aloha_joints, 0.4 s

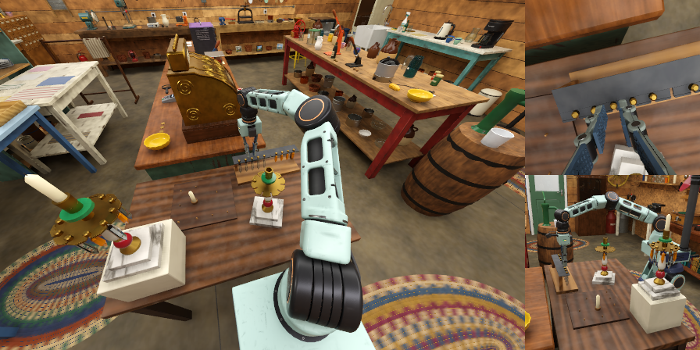R joints 27 67 58 62 -53 76 20, 670 -13 942, 0 0 -100, 6 -100 0, 21. Torso joints 387. Base. Camera -4 114 1523, 65 -18 -74, -27 -96 0
[0.469, 1.163, 1.010, 1.083, -0.927, 1.325, 0.357, 0.15, 0.387, 0.000, 0.000, 0.000]

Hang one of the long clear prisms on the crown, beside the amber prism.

[0.476, 1.172, 0.999, 1.104, -0.934, 1.296, 0.363, 0.15, 0.387, 0.000, 0.000, 0.000]
